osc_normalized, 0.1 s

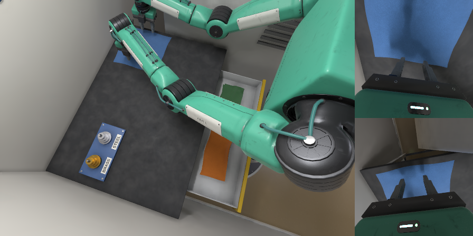R 763 -199 870, 0 -1 -100, -99 -16 0, 50. L 725 0 869, -1 0 -100, -99 -16 1, 50. Base. Camera 284 385 1606, 13 -27 -96, -89 -46 0

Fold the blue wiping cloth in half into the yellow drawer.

[0.000, -0.004, -0.046, 0.000, 0.000, 0.000, 0.08, -0.002, 0.003, -0.043, 0.000, 0.000, 0.000, 0.10, -0.002, 0.000, 0.000]
